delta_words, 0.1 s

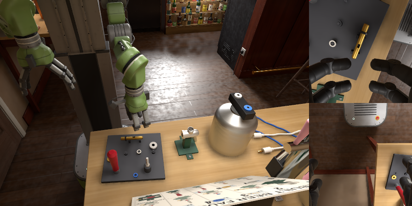R -353 389 516, 0 100 0, 98 0 20, 126, tips 18 -74 147, 18 74 147, -18 74 147, -18 -74 147. L -63 536 486, 0 100 1, -40 0 92, 26, tips 18 21 130, 18 -21 130, -18 -21 130, -18 21 130. Base. Camera 644, 0 67 74, 100 0 0

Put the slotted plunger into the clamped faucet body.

R near 1 tipaway 0 L left 29 down 37 near 5 cw 16t500500500i500499500m500499500r500501500 B500500500
